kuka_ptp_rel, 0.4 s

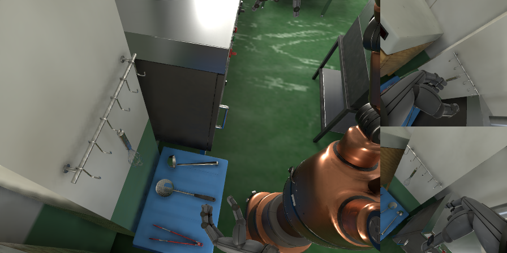R joints -11 23 30 32 -47 99 10, 475 -193 1813, 0 0 -100, 100 0 0, 60, tips 13 -10 103, 13 88 104, 5 37 63, -8 33 57. L joints 96 5 79 108 71 36 10, 519 253 1658, 48 -87 9, -76 -37 54, 46, tips 12 -10 104, 18 -68 105, 3 -68 105, -11 -69 102. Torso joints 500. Camera 551 364 2175, 12 -48 -87, -97 -23 0

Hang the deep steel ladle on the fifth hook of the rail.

R: PTP_REL {A1 2.24, A2 1.93, A3 -3.12, A4 10.83, A5 0.08, A6 -7.49, A7 14.46}
R: GRIP(28.7)
R: SET_thumb({thumb_x 0.2, thumb_y 16.3, thumb_z 0.8})
R: SET_index({index_x 0.1, index_y -18.3, index_z 0.7})
L: PTP_REL {A1 -0.61, A2 0.56, A3 -0.20, A4 -0.16, A5 -0.65, A6 -0.52, A7 0.34}
L: GRIP(45.7)
